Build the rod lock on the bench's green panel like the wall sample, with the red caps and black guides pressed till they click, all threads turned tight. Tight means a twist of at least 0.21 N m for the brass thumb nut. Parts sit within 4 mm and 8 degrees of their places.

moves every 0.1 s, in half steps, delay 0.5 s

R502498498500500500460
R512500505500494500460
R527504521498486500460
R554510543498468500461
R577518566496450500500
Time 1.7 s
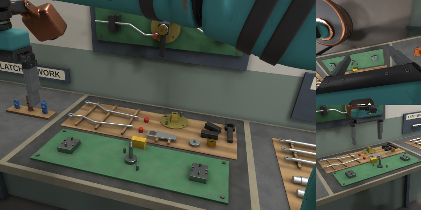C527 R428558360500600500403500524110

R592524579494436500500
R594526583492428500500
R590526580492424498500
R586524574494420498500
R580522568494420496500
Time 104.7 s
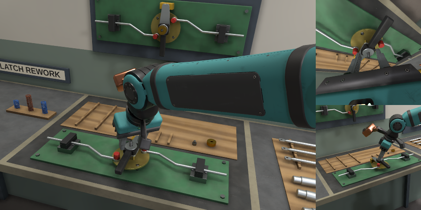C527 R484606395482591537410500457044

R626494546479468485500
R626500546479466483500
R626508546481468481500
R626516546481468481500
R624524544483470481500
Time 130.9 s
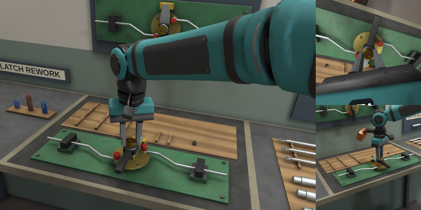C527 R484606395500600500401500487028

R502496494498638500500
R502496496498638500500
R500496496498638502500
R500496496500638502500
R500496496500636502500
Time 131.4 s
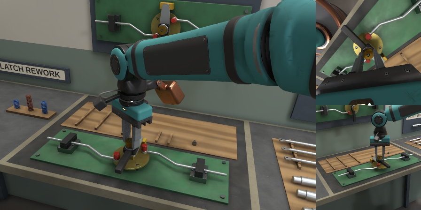C527 R484606395500600501438500578028

R500496496500600502500
R500496498500556502500
hold
hold
hold
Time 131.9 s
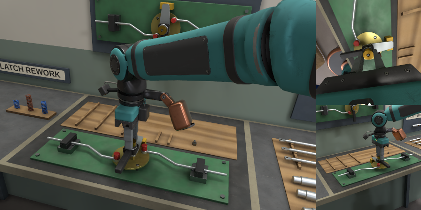C527 R484606394500600500536499593028

R502496498500500500510
R502496498500500500508
hold
hold
R502496498500496502500
R500496498500464500500
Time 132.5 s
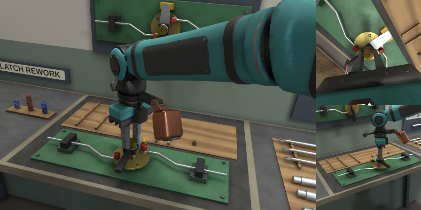C527 R484606394500600500565500576028

R500496498500422500500
R500498498500386500500
R502498498500372500500
R502498496500370500500
R502498496500370500500
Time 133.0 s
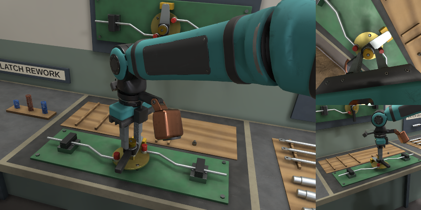C527 R484606394500600500564500577036

R502498496500370500500
R502498498502370500500
R502498498502368500500
R500496498502368500500
R500496498500370500500
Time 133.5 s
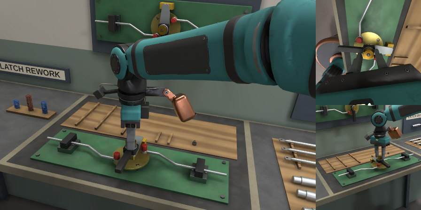C527 R484606394500600500486500599036

R500496498500370502500
R502498498500370502500
R502498498500370502500
R502498498502370500500
R502498498500370500500
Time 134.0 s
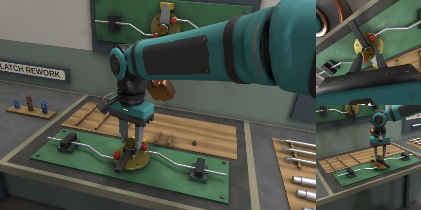C527 R484606394501600500410501543036

R502498498500368500500
R502498498500368502500
R502498498500370502500
R502496498500370502500
R502496498500370500500
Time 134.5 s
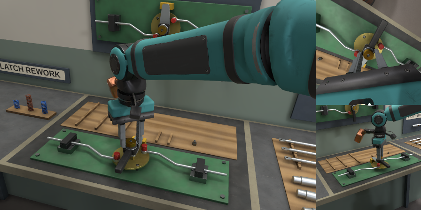C527 R484606394501600500414500450036

R500498498500368500500
R500498498500370500500
R500498498500372500500
R502498500500406500500
R502498498500446500500
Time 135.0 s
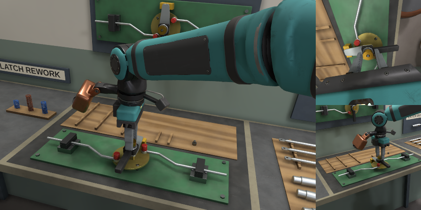C527 R484606394500600500494500400036

hold
R502498498500498500464
hold
hold
hold
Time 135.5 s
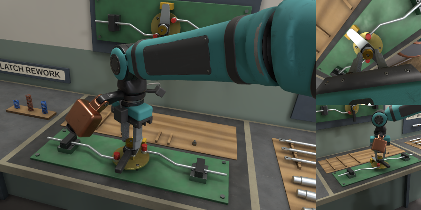C527 R484606394500600500574500432036

R504496496500504498500
R504496496500532500500
R504496496500570500500
R504496496498602500500
R504496496498616500500
R504496496498618500500
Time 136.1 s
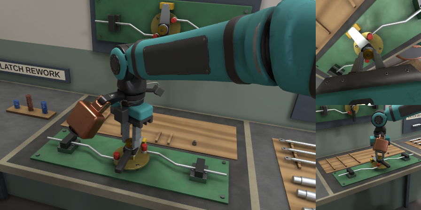C527 R484606394500600500576501435028

R504496496500620500500
R504496496500620498500
R504496496500618498500
R504496496500606500500
R504496496500590500500
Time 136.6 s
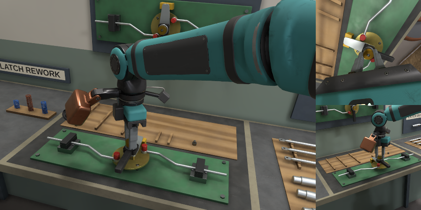C527 R484606394500600500528500404028

R504496496500568500500
R504496496498552500500
R504496496498532500500
hold
R504496496500506498500
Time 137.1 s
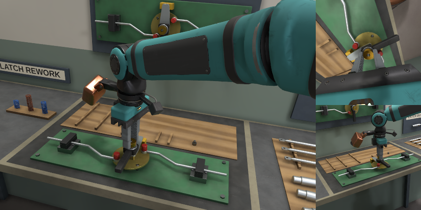C527 R484606394500600500446500416028

hold
hold
R504496496500518498500
R504496496500530498500
R504496496500530500500
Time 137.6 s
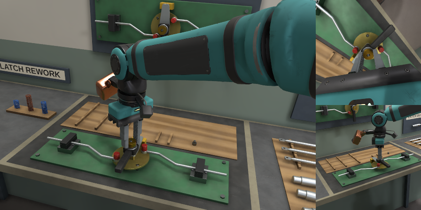C527 R484606394499600500424500434028

hold
R502496496498508500500
hold
hold
R502496496500504500510
hold
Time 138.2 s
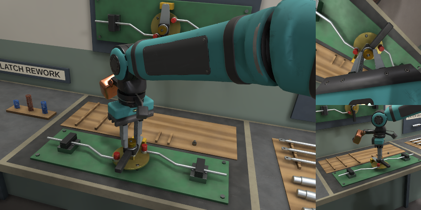C527 R484606394500600501417500444028

hold
hold
R502498500
hold
hold
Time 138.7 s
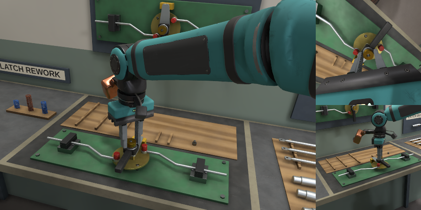C527 R484606394500600500416500446038

hold
R502482498
R502462496502500500540
R504438494506500504540
R505424488512500507540
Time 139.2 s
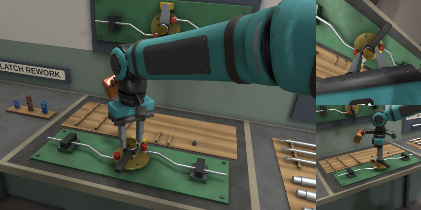C527 R484606394500600500415500447038

R513414479523500513540
R521408471529500519532
R528406461533500520500
R532412456533500520500
R528428459525500515500
R522448465516500509500
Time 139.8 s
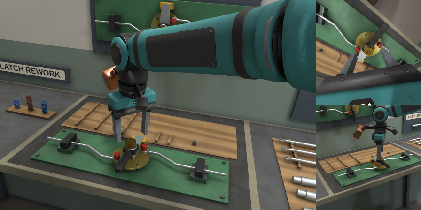C527 R485598394498600503415500447078

R513470479508500506500
hold
hold
hold
hold
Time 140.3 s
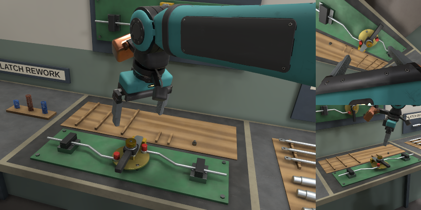C527 R490579386485596524415500447110

hold
hold
R498498498
hold
hold
hold
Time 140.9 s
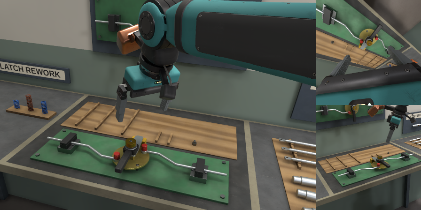C527 R492576384482594528415500447110

hold
hold
hold
hold
hold
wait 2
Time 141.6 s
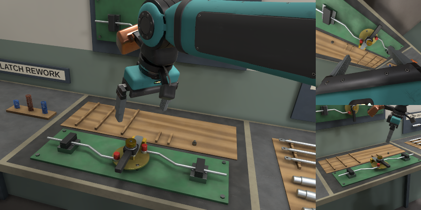C527 R491576384483594528415500447110

hold
hold
hold
hold
hold
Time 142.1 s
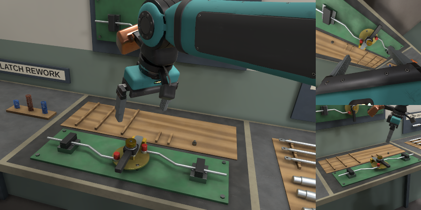C527 R491576384483594528415500447110

done
